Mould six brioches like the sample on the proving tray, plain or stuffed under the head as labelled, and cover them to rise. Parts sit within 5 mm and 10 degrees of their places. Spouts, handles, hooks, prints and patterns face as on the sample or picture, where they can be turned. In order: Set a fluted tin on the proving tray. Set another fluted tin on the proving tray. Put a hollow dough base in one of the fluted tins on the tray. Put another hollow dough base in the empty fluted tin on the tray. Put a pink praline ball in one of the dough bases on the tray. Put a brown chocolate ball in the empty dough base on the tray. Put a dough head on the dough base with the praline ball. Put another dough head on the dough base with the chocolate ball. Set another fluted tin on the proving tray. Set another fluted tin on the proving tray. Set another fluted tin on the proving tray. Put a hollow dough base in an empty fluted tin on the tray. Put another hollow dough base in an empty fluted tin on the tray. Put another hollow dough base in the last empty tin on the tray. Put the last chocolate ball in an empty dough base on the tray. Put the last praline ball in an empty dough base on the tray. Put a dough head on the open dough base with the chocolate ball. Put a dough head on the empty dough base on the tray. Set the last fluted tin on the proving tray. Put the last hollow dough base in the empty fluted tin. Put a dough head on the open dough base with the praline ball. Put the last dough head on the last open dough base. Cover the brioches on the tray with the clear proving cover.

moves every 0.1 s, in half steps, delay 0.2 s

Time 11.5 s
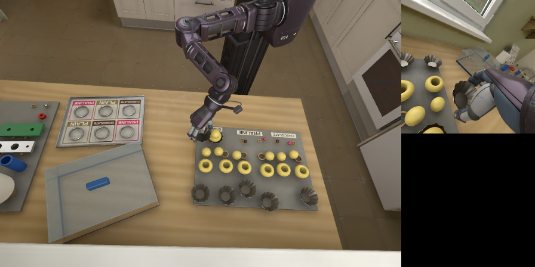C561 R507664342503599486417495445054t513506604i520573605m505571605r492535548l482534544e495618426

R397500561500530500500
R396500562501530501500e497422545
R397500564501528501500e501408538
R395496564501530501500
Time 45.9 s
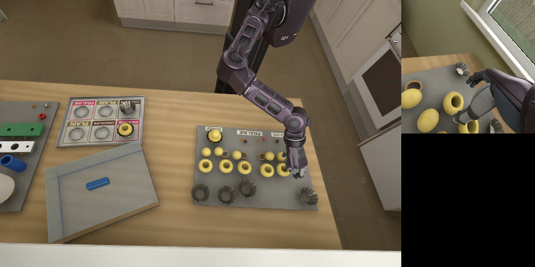C561 R594674315500600500538500407067t513499605i520579605m506579605r492534555l482533550e534620380

hold
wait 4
R497498503
hold
hold
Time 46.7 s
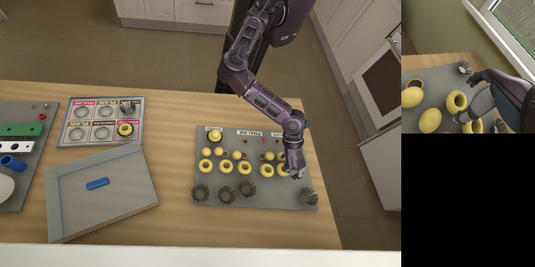C561 R594676315500600500538500407067t513499605i520579605m506579605r492534555l482533550e534621380

R500498503
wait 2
R501516501
R501534501
R501544501
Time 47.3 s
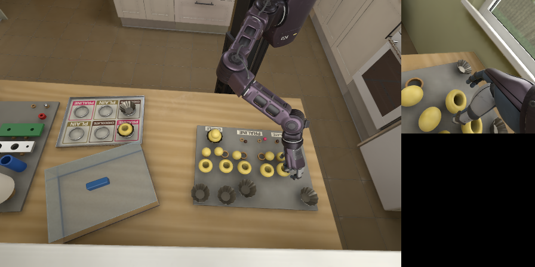C561 R593676315500600500538500407067t513499605i520579605m506579605r492534555l482533550e534621380

R501536501
R500522503
hold
hold
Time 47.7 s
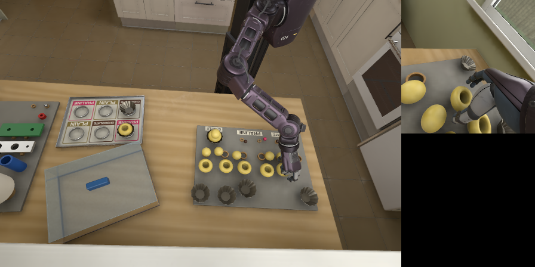C561 R593683315500600501538501407067t513499605i520579605m506579605r492534555l482533550e535624380

hold
Rt500511500i500487500m500488500
hold
Rt500511500i500489500m500489500
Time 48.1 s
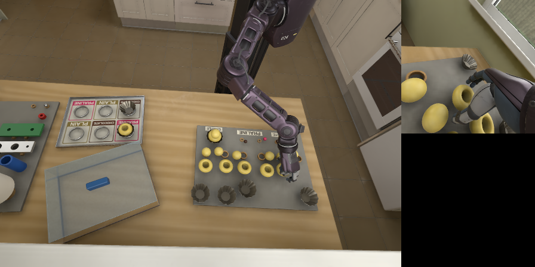C561 R593684315500600500538500407063t513501605i520577605m506577605r492534555l482533550e535624380

Rt500499500
Rt500502500i499499500m499499500
Rt500507500i499498500m499498500r500500498l501500498
R501496501t500509500
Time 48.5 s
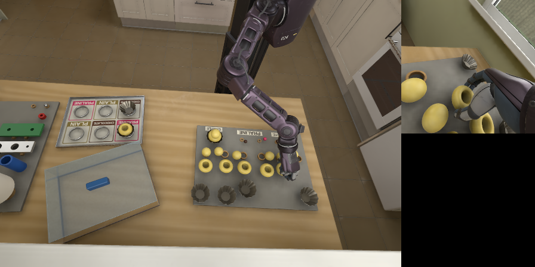C561 R593684315500600500538500407050t513505605i520567605m506568605r492534555l482533550e535624380

R501488501i500497499m500497499r500500497
R501472501i500496500m500496499l500500498
R501452504i500495500r500500498
R493428507500504500500t500507499r500500498l500500498
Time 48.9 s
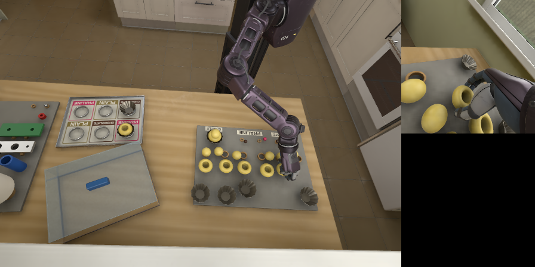C561 R593682315500600500538500407047t513508605i520568605m505568605r492534552l482533547e535623380

R479408512500514500500r500500498
R454412522500524500500
R423438536499532501500r500501498l500501499
R400468544500536500500
